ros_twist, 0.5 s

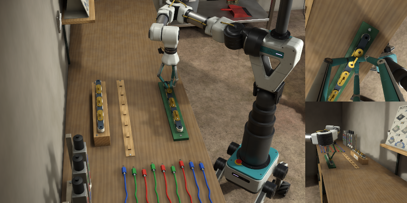R 326 -400 70, 0 0 -100, -69 72 0, 1, tips 0 -9 199, 5 5 198, -4 5 199. Base. Camera 1627 476 1185, -63 -48 -61, -60 80 0

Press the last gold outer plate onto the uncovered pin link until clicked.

twist: {linear: {x: 0.001, y: 0.000, z: -0.020}, angular: {x: 0.00, y: 0.00, z: 0.00}}
gripper: {position: 0.014}
thumb: {thumb_x: 0.000, thumb_y: 0.000, thumb_z: 0.000}
index: {index_x: 0.000, index_y: 0.000, index_z: 0.000}
middle: {middle_x: -0.001, middle_y: -0.002, middle_z: 0.002}
cmd_vel: {linear: {x: 0.000, y: 0.000}, angular: {z: 0.000}}
